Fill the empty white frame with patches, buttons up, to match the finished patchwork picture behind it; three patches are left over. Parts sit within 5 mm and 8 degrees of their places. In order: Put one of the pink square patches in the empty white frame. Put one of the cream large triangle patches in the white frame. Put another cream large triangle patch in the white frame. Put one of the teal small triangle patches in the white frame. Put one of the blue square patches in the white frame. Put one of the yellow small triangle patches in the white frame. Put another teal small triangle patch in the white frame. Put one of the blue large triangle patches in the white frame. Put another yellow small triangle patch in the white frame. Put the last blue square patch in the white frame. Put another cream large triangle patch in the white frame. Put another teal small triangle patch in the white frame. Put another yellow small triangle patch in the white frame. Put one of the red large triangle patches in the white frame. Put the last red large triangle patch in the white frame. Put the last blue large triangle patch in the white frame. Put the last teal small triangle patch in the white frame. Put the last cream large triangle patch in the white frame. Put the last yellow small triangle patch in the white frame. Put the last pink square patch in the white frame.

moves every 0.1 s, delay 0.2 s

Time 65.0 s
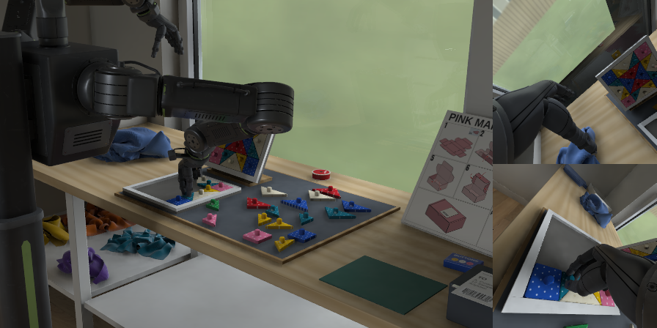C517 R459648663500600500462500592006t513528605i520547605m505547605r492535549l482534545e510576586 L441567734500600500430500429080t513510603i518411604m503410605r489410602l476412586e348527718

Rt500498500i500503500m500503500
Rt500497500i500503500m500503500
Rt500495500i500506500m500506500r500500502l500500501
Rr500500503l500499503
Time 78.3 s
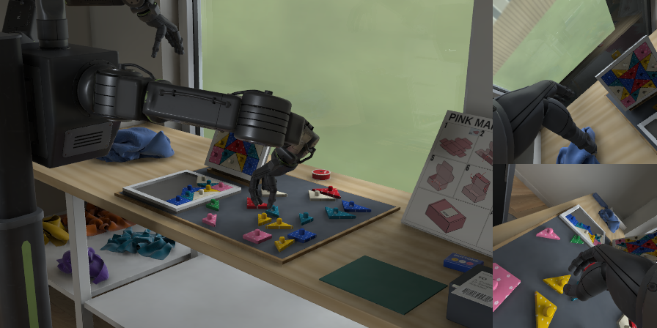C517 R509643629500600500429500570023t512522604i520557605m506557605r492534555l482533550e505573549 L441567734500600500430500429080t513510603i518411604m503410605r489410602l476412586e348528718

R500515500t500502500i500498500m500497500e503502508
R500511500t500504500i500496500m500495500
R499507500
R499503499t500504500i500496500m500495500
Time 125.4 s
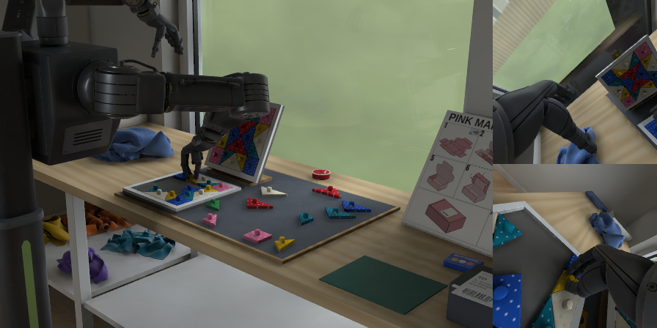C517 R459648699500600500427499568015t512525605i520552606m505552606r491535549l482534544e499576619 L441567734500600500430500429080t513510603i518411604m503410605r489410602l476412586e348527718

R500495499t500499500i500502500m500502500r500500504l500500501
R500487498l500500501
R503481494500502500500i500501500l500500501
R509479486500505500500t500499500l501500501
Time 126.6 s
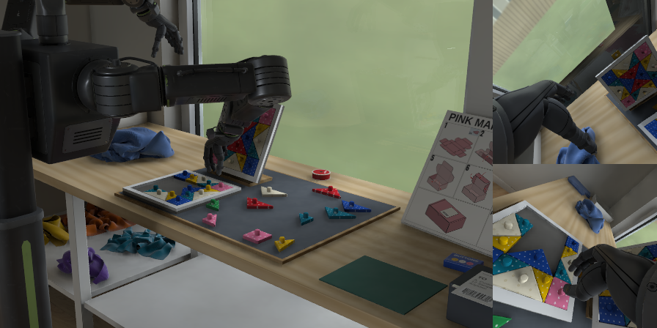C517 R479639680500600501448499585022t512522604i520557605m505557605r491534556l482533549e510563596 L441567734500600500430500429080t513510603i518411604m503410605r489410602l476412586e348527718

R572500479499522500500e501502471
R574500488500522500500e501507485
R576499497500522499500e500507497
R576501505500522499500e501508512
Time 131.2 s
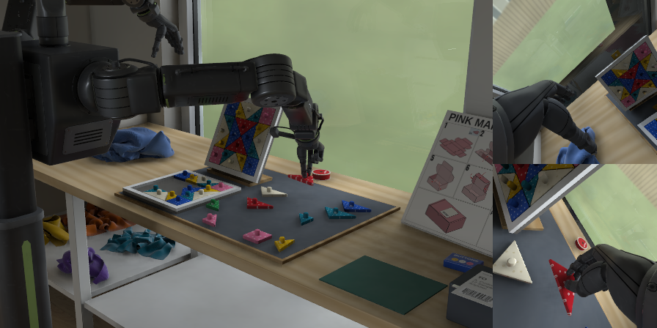C517 R534640676501600500527500596006t513529604i520547605m505548605r492534550l482534545e510562590 L441567734500600500430500429080t513510603i518411604m503410605r489410602l476412586e348527718

R423498495 Le502499500
R423499497t499507498r500501499l500500499
R423500499e499512513
R423499502500501501500e499510522
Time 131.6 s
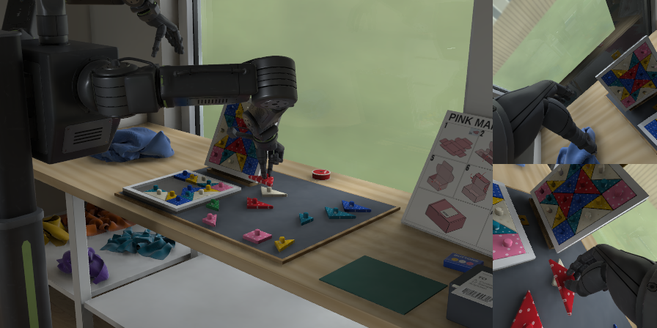C517 R507639673501600499528500596006t513529604i520547605m505548606r492534549l482534544e511562583 L441567734500600500430500429080t513510603i518411604m503410605r489410602l476412586e348526718

R423499504e496512531
R423500505e493514540
R424499507501501500500e489513548
R427500509e483510556
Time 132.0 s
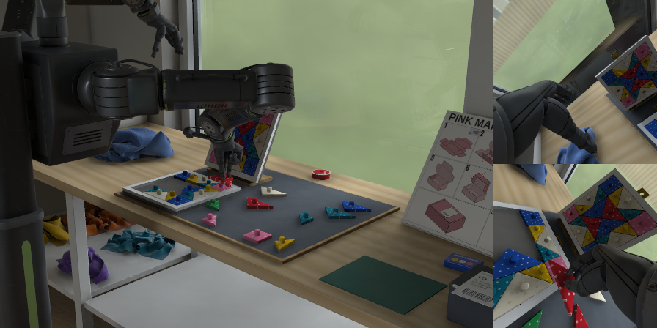C517 R480639673500600499529501596006t513529604i520547605m505548606r492535548l482534544e511566590 L441567734500600500430500429080t513510603i518411604m503410605r489410602l476412586e348527718

R437501509e481509552
R449504508500500501500e482511542
R465505505e485511529
R479504503e490507518
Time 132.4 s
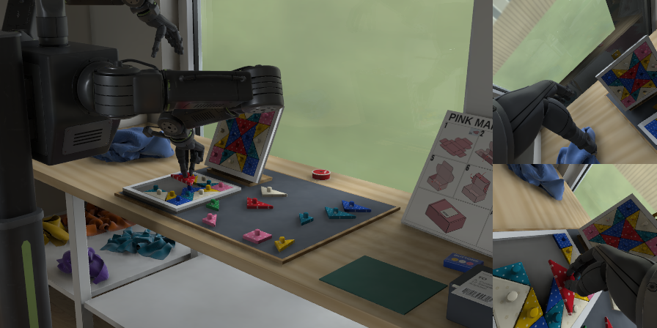C517 R455640677501600500530500595006t513529604i520547605m505548606r492535548l482534544e506570608 L441567734500600500430500429080t513510603i518411604m503410605r489410602l476412586e348527718

R490502501
hold
hold
hold
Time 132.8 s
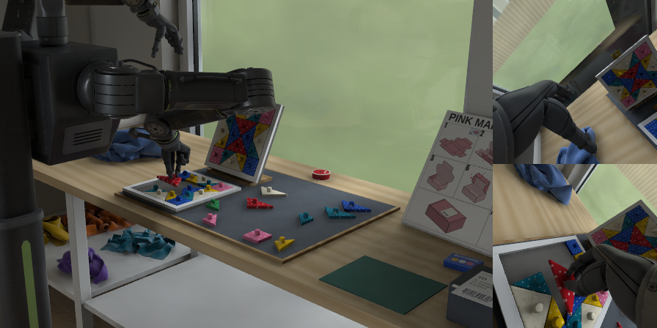C517 R448641678500600500530500596006t513529604i520547605m505548606r492535548l482534544e502573616 L441567734500600500430500429080t513510603i518411604m503410605r489410602l476412586e348527718

hold
hold
R501500499
R502500499m500494497
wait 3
R499505498500495499500
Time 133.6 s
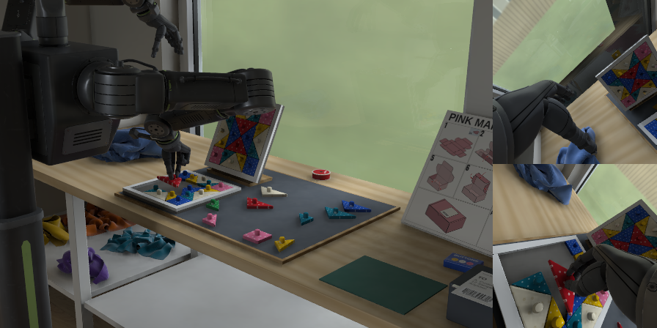C517 R448641678500600500530500596006t513529604i520547605m506548605r492535548l482534544e502573615 L441567734500600500430500429080t513510603i518411604m503410605r489410602l476412586e348527718

R499511498500490500500
R499515498500491500500
R500514498
R501510496
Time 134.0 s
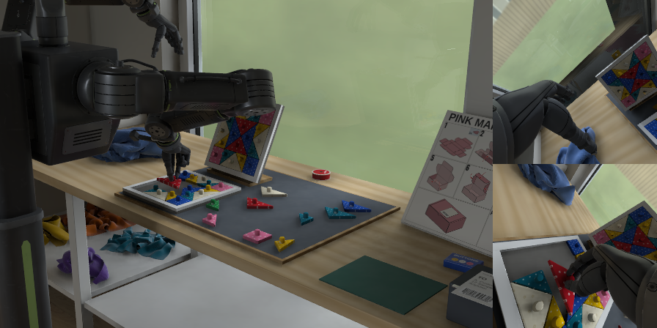C517 R448643678500600500525500597006t513528604i520547605m506548605r492535548l482534544e502574615 L441567734500600500430500429080t513510603i518411604m503410605r489410602l476412586e348527718

R502507493
R502504493
R502501494
hold
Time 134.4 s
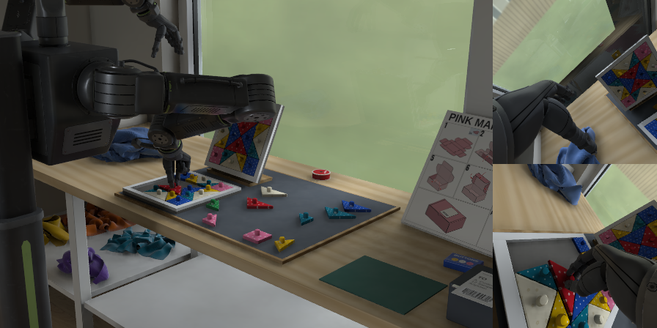C517 R448647677500600500520500598006t513528604i520547605m506548605r492535548l482534544e502576613 L441567734500600500430500429080t513510603i518411604m503410605r489410602l476412586e348527718

hold
hold
R499501499t500506499i500499500m499495498
Rt500502500m500498500
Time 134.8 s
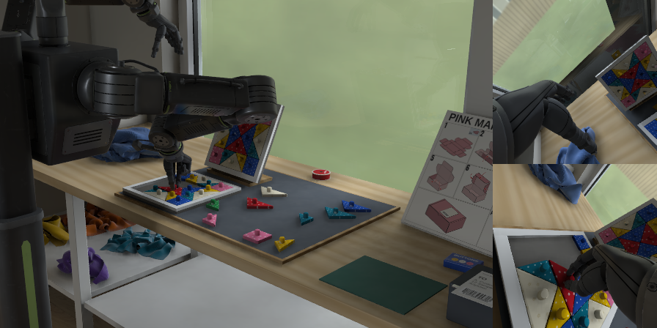C517 R449648676500600500521500598006t513528604i520547605m506548605r492535548l482534544e503577612 L441567734500600500430500429080t513510603i518411604m503410605r489410602l476412586e348527718

R500501499t500499500i500501500m500501500
Ri500501500m500501500
Rt500498500i500502500m500502500
Rt500498500i500503500m500503500
Rt500495500i500506500m500506500r500500501l500500501
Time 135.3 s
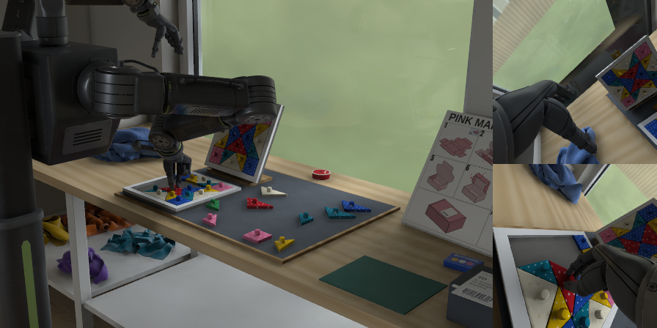C517 R449648676500600500521500598009t513527605i520548605m506549606r492535548l482534544e503577612 L441567734500600500430500429080t513510603i518411604m503410605r489410602l476412586e348527718

Rt500497500r500500503l500500502
Rt500499500l500499502
R499498499i500502500r500500503l501498503
R500491499t500499500i500503500m500502500r500500503l501498503
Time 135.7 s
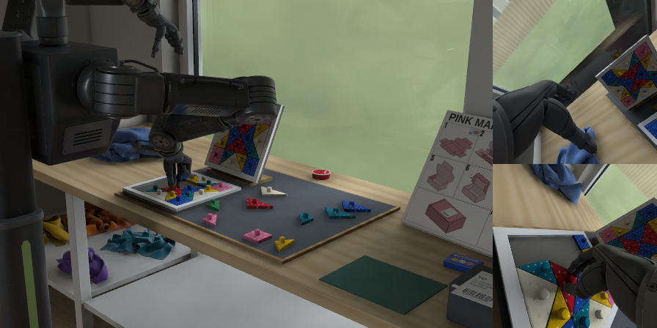C517 R449648676500600500521500598018t513523605i520553605m506554606r492535550l481534545e503577612 L441567734500600500430500429080t513510603i518411604m503410605r489410602l476412586e348527718

R502483498r500500502
R509479495500499500500r500500502e507481490
R518480492500498500500l500500501e511477481
R531484487500496500500l500500501e515477467
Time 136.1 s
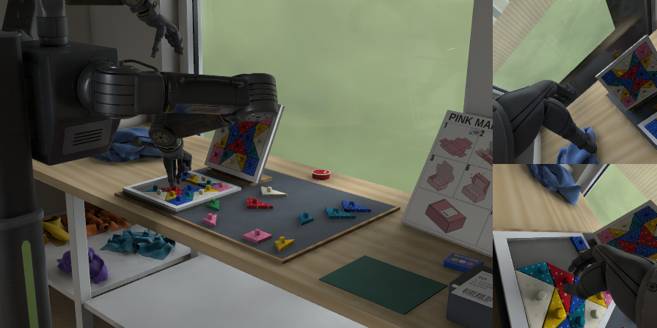C517 R449645675500600500520500598021t513522605i520556605m506556606r492535553l482532548e503575612 L441567734500600500430500429080t513510603i518411604m503410605r489410602l476412586e348527718

R543489482500495500500r500499501e516478456
R553493479500494500500l500500501
R558497477500494500500l500501501
R560499476500494500500r500499501
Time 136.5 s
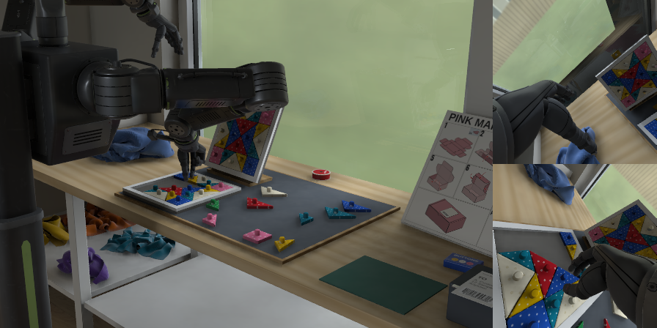C517 R461640671500600500516500599022t513522605i520557605m506557606r492535555l482532549e508568602 L441567734500600500430500429080t513510603i518411604m503410605r489410602l476412586e348527718

R560501476500494500500
R561504476500493500500e501496450
R559506477500494500500e499504455
R552507480500495499500e498507466 Le501498500
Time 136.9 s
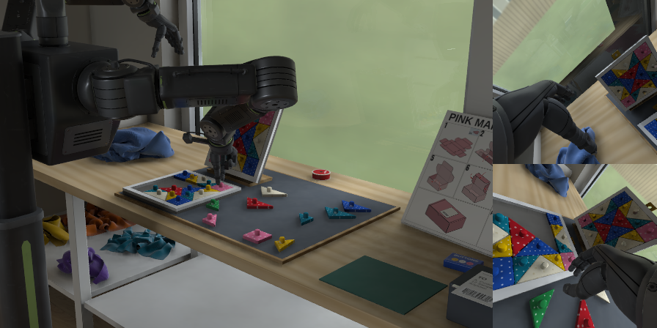C517 R483640663500600500508500600022t513522605i520557605m506557606r492534556l482533550e511562582 L441567734500600500430500429080t513510603i518411604m503410605r489410602l476412586e348527718

R541507483500496499500e498507476
R527506489500496499500e498506486 Le502503500
R517504493
hold
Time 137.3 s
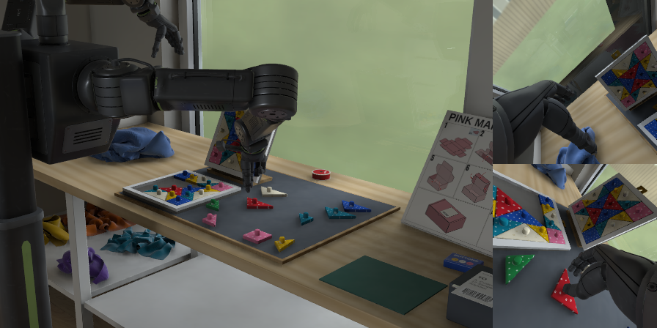C517 R500642656500600500502500600022t513522605i520557605m506557606r492533556l482533550e511564568 L441567734500600500430500429080t513510603i518411604m503410605r489410602l476412586e348526718

hold
hold
hold
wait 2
R498500500
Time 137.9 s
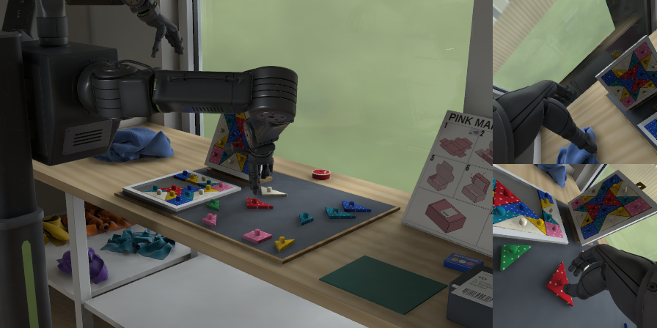C517 R504643655500600500500500600022t513522605i520557605m506557606r492533556l482533550e510565566 L441567734500600500430500429080t513510603i518411604m503410605r489410602l476412586e348527718

hold
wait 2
R499506499
R498512499
R498516499
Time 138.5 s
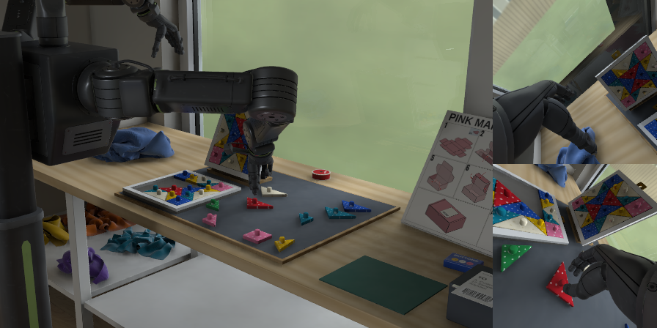C517 R503643655500600500500500600022t513522605i520557605m506557606r492533556l482533550e511565566 L441567734500600500430500429080t513510603i518411604m503410605r489410602l476412586e348527718

R499515499t500504500i500497500m499496500
R499511499t500507500i500495500m499494500
R499507499501499500500i500494500m500494500
Rt500506500i500494500m500494500
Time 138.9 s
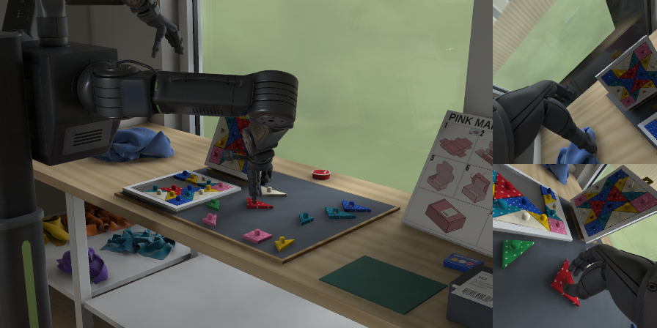C517 R503648655500600500500500600021t513523605i520556605m506556606r492533556l482533550e511567568 L441567734500600500430500429080t513510603i518411604m503410605r489410602l476412586e348527718

Rt500506500i500494500m500494500
Rt500503500i500494500m500498500
Rt500503499i499496500m500497499
Rt500508497i499497498m500495497r500500499
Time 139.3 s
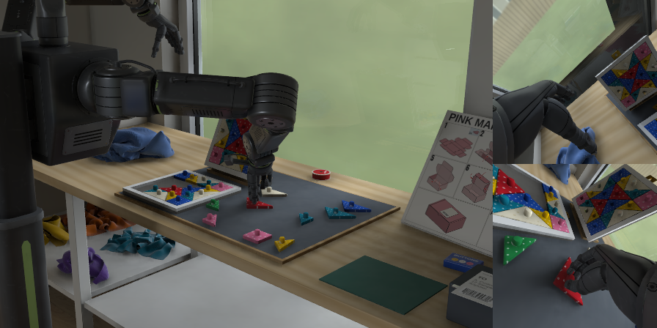C517 R503650655500600500499500600008t513529605i521549606m505549606r492533556l482533550e511568568 L441567734500600500430500429080t513510603i518411604m503410605r489410602l476412586e348527718

Rt501510497r500500497l500500498
Rt501508498
R499498500i499498499
R499488500r500500498l501500498
